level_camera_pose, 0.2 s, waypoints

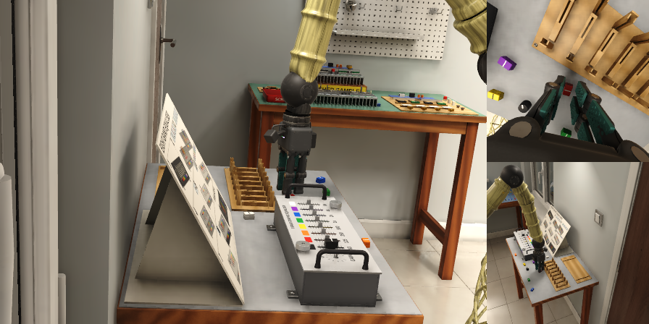R 147 483 1520, 0 100 -1, -32 1 95, 22. Camera 517, 2 28 96, 100 -7 0
R537621630500600499468501595022

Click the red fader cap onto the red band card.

R537625630500600499469501595022
